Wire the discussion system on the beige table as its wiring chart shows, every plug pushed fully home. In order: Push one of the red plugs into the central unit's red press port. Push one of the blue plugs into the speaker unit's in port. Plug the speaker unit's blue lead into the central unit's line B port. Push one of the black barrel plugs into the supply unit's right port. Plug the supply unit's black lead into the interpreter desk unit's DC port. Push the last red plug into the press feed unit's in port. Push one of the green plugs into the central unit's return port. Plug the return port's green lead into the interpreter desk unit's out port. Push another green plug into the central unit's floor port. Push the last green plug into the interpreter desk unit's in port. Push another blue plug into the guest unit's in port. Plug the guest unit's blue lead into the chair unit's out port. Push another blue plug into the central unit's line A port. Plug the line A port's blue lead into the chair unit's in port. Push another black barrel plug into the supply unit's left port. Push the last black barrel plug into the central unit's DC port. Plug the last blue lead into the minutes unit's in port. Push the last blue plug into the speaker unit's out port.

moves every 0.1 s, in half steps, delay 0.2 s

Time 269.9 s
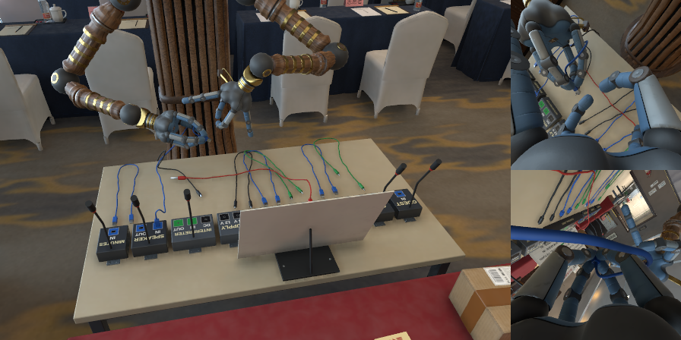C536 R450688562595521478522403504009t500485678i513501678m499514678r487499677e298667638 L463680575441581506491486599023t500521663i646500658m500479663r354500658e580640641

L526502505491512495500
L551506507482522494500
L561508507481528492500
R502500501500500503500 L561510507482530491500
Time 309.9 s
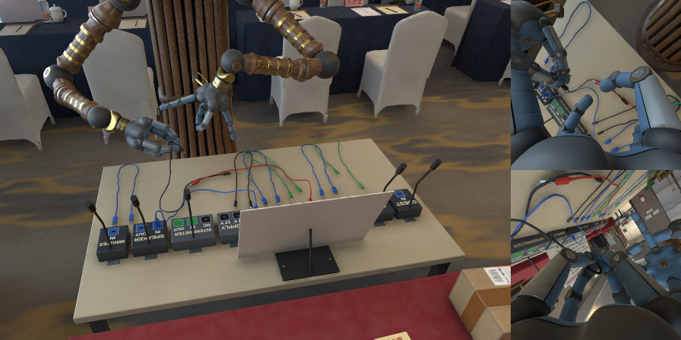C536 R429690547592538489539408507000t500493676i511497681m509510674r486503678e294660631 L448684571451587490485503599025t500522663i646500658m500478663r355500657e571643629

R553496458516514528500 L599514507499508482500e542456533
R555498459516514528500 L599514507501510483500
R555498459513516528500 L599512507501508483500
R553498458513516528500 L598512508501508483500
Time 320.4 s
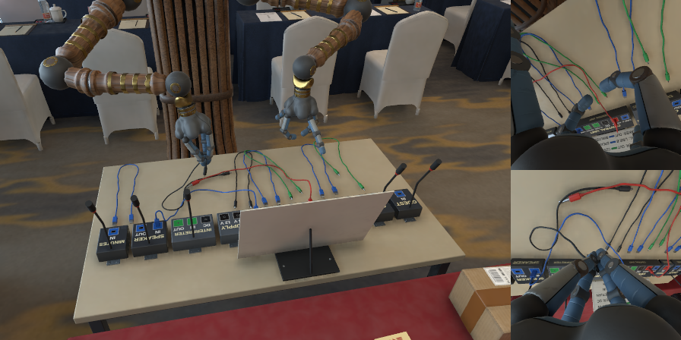C536 R450698540523597489591475466000t500497681i511501684m501510681r490504684e328626563 L542697576500600500586500552025t500522663i646500658m500478663r355500657e600599659

R425534563491472505500e436492533 L499498502
R426534564491472505500e437490534
R425534563492472507500
R426534561492472507500
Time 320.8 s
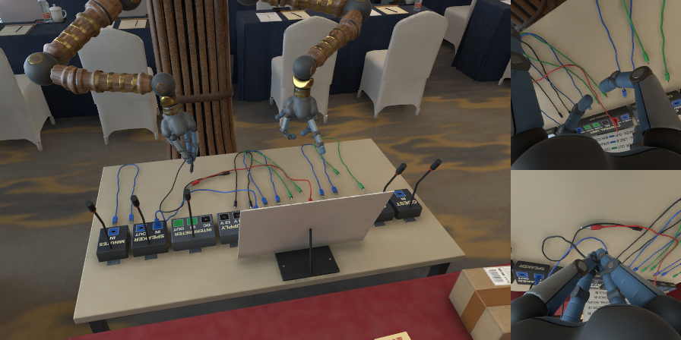C536 R434705553522597486596476488000t500497681i511501684m501510681r490504684e313624571 L542697577500600500586500552025t500522663i646500658m500478663r355500657e600599659

R438534553492476507500
R453536540493480505500
R470540525498488503500
R482540514
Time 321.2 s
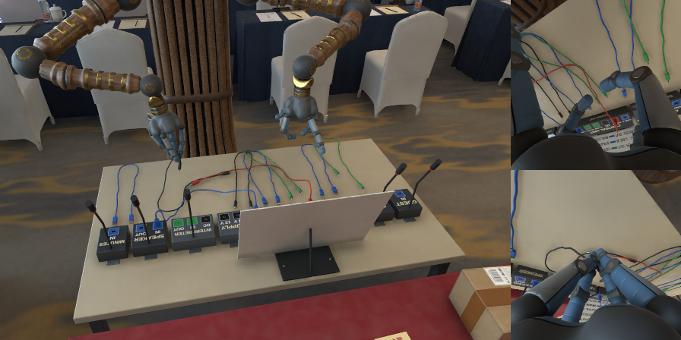C536 R421712565521596484598480507000t500497681i511501684m501510681r490504684e304622577 L541697577500600500586500552025t500522663i646500658m500478663r355500657e600598659

R491538508
R493538505
R492532507
R484526510
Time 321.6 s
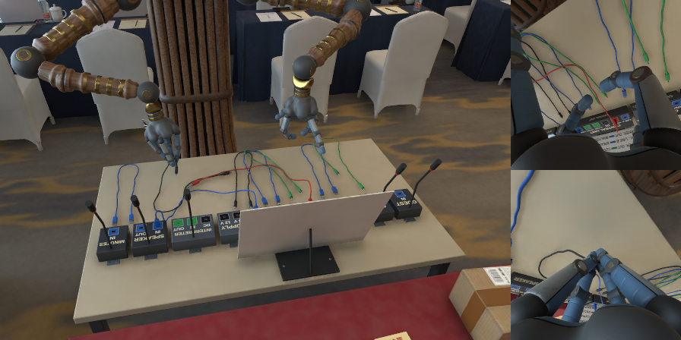C536 R416722568521597484597481513000t500497681i511501684m501510681r490504684e301626582 L541697577500600500586500552025t500522663i646500658m500478663r355500657e600598659

R479520514
R476514517
R475512519
R476512517t500533477i448499462m499455463r552496460
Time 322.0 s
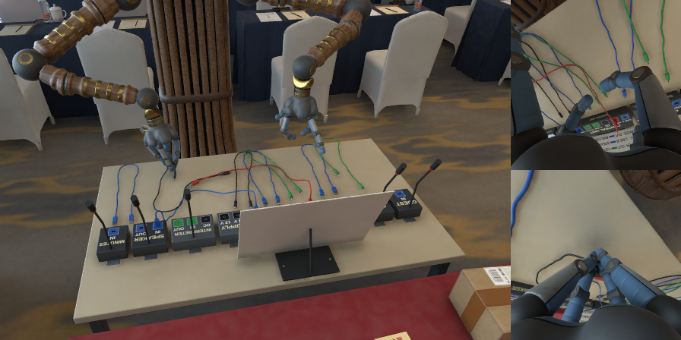C536 R413728570521597484597481513000t500497681i511501684m501510681r490504684e300628584 L541697577500600500586500552025t500522663i646500658m500478663r355500657e600598659

R485506509t500519487i461499473m499470477r537496474
Rt500496495i491499489m499497491r506496489
R499500502t500476499i517499496m499518497r481496495
Rt500471499i522499498m499522499r478496497
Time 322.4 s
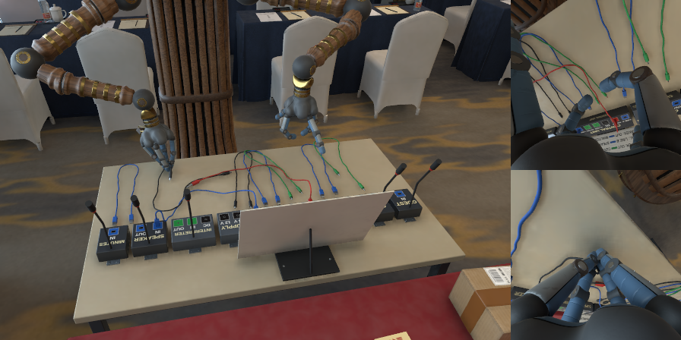C536 R409730573521596484597481513000t500496680i512501684m501510681r489504684e296628588 L541697577500600500586500552025t500522663i646500658m500478663r355500657e600598659

Rt500477501i520500499r480498499
Rt500491500i510500499r490500500
Rr497500500
R499494502
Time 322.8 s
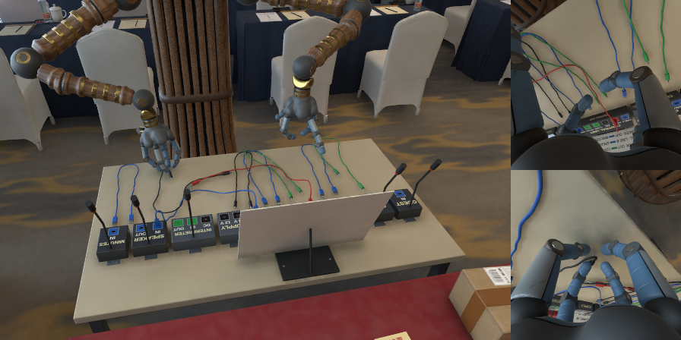C536 R409730573521597484597481513042t500469678i531500680m500530679r469500678e296628588 L541697577500600500586500552025t500522663i646500658m500478663r355500657e600598659

R499472502
R499446502
R498436503
R496436502
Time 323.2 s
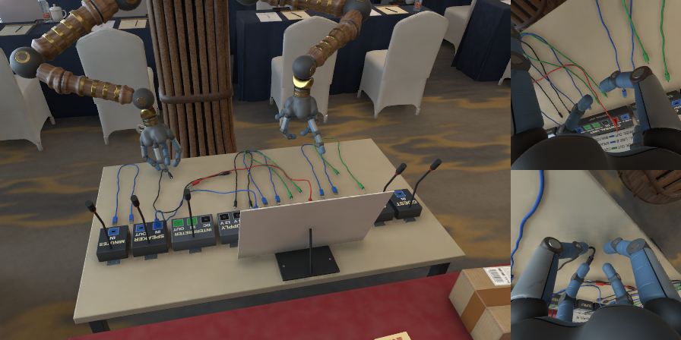C536 R409728573521596484597481513045t500467679i532500679m500533679r468500679e296626588 L541697577500600500586500552025t500522663i646500658m500478663r355500657e600598659

R486438499
R471440495
R452442490e462428516
R435446489
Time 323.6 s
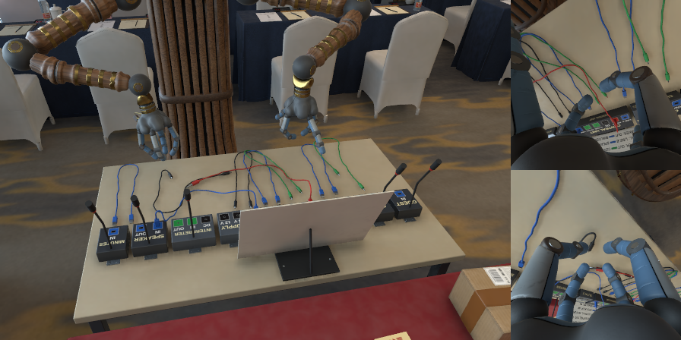C536 R408713573520597484597481513045t500467679i532500679m500533679r468500679e293618586 L541697577500600500586500552025t500522663i646500658m500478663r355500657e600599659

R423448488
R417448486
R414448483
R416448484
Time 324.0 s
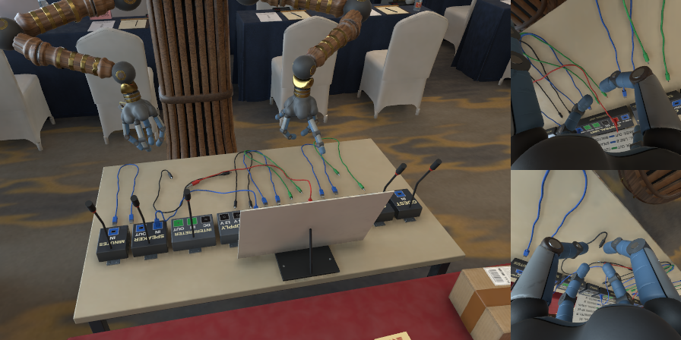C536 R392700570521596484597481513045t500468679i532500679m500533679r468500679e278595598 L541697577500600500586500552025t500522663i646500658m500478663r355500657e600599659

R417448483
R414450483
R414448483
R422452486e489412563
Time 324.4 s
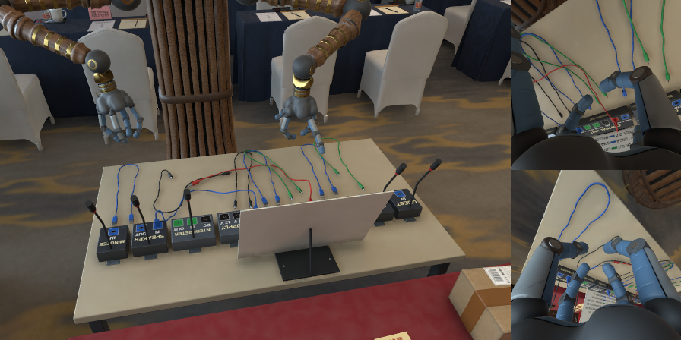C536 R373688566521596484597481513045t500468679i532500679m500533679r468500679e269574614 L541697577500600500586500552025t500522663i646500658m500478663r355500657e600599659

R453470491
R485490496
hold
hold
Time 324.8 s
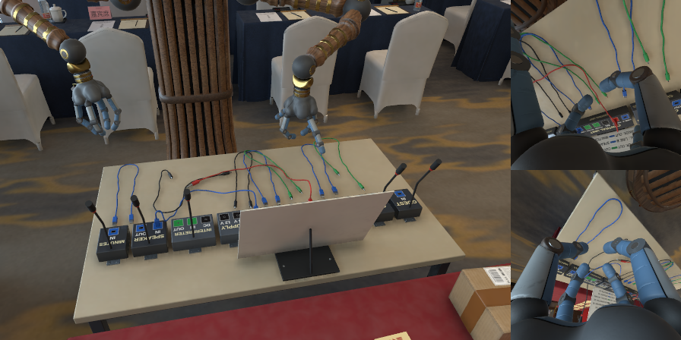C536 R360680563521596484597481513045t500468679i532500679m500533679r468500679e268562624 L541697577500600500586500552025t500522663i646500658m500478663r355500657e600599659

hold
hold
R501500506 L501498506
hold
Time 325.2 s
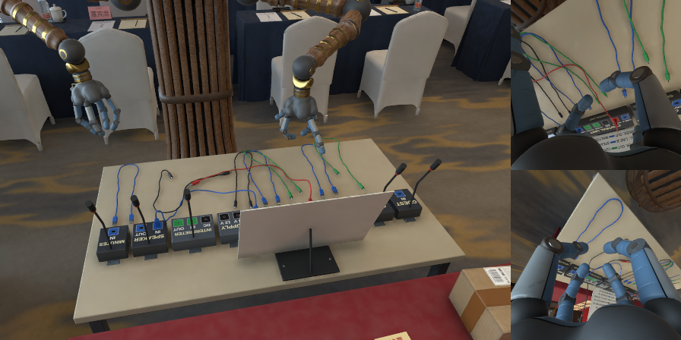C536 R360680563521597484597481513045t500468679i532500679m500533679r468500679e268562623 L541697576500600500586500552025t500522663i646500658m500478663r355500657e600599659

R502498504
hold
hold
R499500502 L500498503
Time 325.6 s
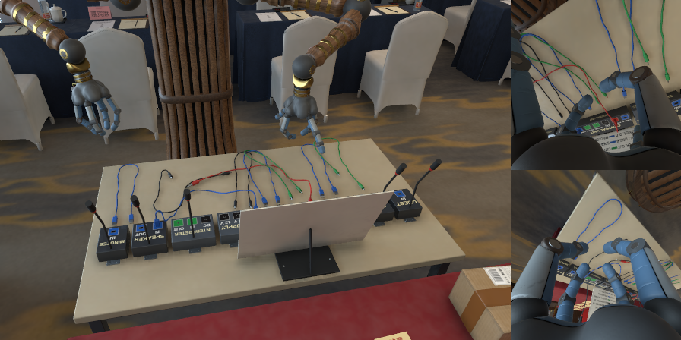C536 R360680564521597484597481513045t500468679i532500679m500533679r468500679e268562623 L541697577500600500586500552025t500522663i646500658m500478663r355500657e600599659

R498500496501494496500i499500500m500499500 L477500500
R497502488503482487500t500506497i491500496m500491496r508500496 L435502495
R498502480502476481500t500502500i498500500m500498500r502500500 L406504490
R496502476500474477500t500503499i495500498m500495498r505500498 L399506489e474522421
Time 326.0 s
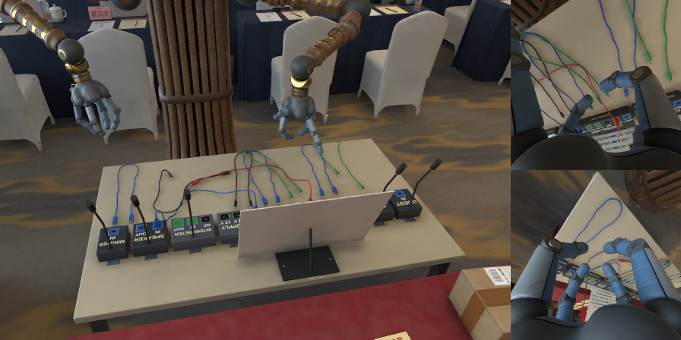C536 R360680562526596487596477519041t500469678i530500678m500530678r470500678e268562624 L535697576499600500586501552025t500522663i646500658m500478663r355500657e598600655

R496502476499474476500t500509496i486500494m500486494r514500494 L398506491
R496502476499474476500t500499500i500500501m499500500r499500500 L399504492
R499502479497474478500t500504499i494500498m500494498r506500498e487568513 L401504490
R500502477497476478500t500495503i509500504m500508504r492500504 L401504490500502500500
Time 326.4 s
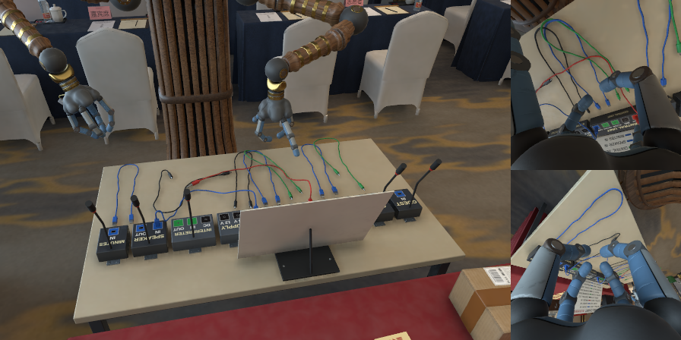C536 R360681557544590494585461537025t500476675i520500675m500521674r479500674e265571629 L513699574500600500585500552025t500522663i646500658m500478663r355500657e592606638

R500502477496476476500t500501500i499500499m500499500r501500500 L403506490
R499502479494476475500t500497502i507500503m500506503r494500503 L401506490e445528421
R499502479494478475500 L401504490e438526420
R500502477494478475500 L401504490e434526425
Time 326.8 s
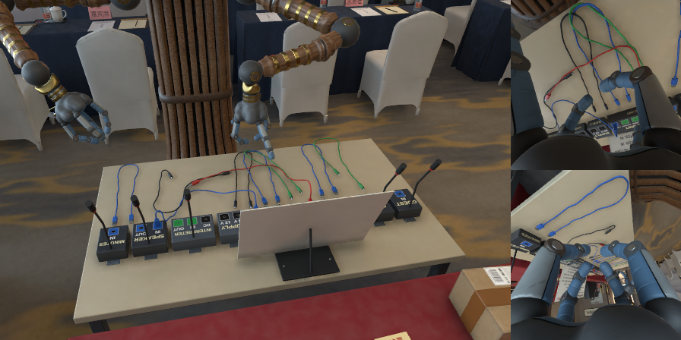C536 R360681552558581500570450551031t500473677i524500677m500524677r475500676e263584631 L493700571501600500586499551025t500522663i646500658m500478663r355500657e583611624

R502502478494478475500m500502501r498500501 L402504492e431526430
R502502478493480474500 L402506492e428522433
R502504478491480475500 L402506492499502502500e424520435
R500504480490480474500 L403504490e420520440
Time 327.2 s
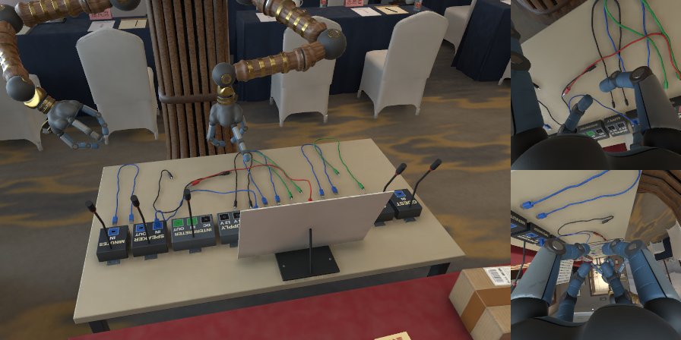C536 R360682546574567509547440565037t500471679i529500679m500528679r471500678e265606632 L468701569501600500586499551025t500522663i646500658m500478663r355500657e564617603

R502502478491482473500 L402504492e417520444
R502502478491484473500 L402504492e413518449
R502502484492488481500 L402504492e412516453
R502500494496494492500 L402504492499502502500e411514458
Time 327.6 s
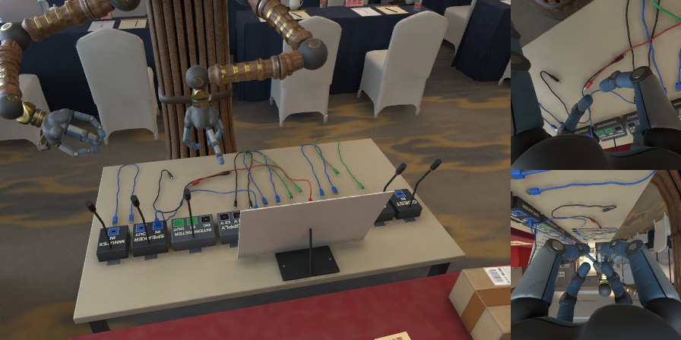C536 R360682541585551516524438575037t500471679i529500679m500528679r471500679e271621627 L445703566501600501586499551025t500522663i646500658m500478663r355500657e546621590

R502498501 L405508491e410512462
L409512492e415510469
L424524493
R502498504500500500500 L442540495
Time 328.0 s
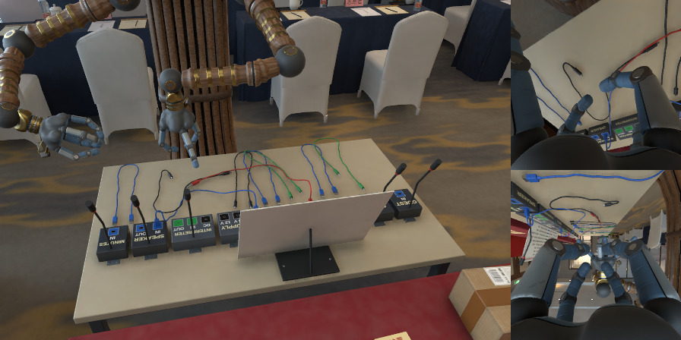C536 R360682540586548517519438576037t500471679i529500679m500528679r471500679e272623626 L424705564501600501587499550025t500522663i646500658m500478663r355500657e525624582

R503498502 L464562497
L486582499
L499570502e489532511
L503532502
